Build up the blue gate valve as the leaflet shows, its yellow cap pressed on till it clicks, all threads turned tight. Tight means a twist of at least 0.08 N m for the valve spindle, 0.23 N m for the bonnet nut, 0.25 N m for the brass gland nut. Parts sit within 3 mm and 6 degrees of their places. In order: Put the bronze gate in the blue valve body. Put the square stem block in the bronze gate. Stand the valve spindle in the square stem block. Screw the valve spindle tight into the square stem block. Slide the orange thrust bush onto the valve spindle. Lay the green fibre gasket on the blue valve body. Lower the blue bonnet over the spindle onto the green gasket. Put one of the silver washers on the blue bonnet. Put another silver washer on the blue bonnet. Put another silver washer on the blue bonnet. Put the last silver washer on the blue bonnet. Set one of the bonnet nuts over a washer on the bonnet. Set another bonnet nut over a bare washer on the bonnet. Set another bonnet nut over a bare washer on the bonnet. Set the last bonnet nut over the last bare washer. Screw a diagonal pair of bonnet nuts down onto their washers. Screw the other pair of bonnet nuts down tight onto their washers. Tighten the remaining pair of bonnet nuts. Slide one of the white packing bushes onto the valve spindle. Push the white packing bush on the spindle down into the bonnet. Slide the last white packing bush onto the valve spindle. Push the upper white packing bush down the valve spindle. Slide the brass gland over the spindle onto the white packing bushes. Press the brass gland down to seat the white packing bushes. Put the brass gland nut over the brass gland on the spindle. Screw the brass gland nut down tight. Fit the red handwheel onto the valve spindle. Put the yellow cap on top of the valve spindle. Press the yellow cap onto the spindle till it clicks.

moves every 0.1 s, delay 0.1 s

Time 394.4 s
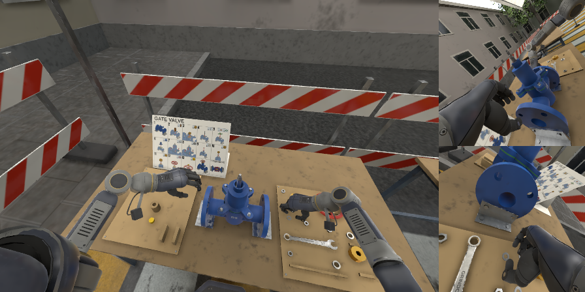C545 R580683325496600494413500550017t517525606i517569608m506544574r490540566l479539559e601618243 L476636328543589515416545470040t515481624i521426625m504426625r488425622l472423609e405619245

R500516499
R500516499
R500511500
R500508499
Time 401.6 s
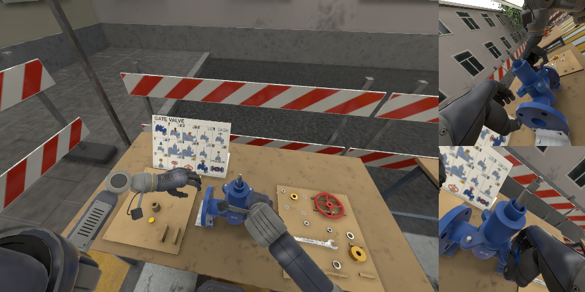C545 R528644311493600502531500595006t517531607i518561608m506544567r490542560l479540554e574632240 L476636328543589515416546470040t515481624i521426625m504426625r488425622l472423609e405619245

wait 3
R501501499
R501502498
R501502498
R501501499
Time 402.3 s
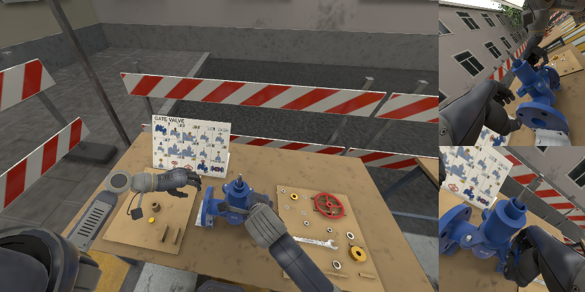C545 R528645311493600502531500595006t517531607i518561608m506544567r490542560l479540554e574632239 L476636328543589515416545470040t515481624i521426625m504426625r488425622l472423609e405619245

R501502499
R500502499
R500502499
R501502499
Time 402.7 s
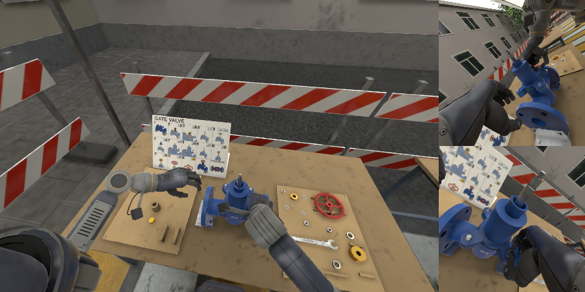C545 R528646311493600502531500595006t517531607i518561608m506544567r490542560l479540554e574632239 L476636328543589515416546470040t515481624i521426625m504426625r488425622l472423609e405619245

hold
Rt501502498i500497499
hold
Rm500500499r500500499
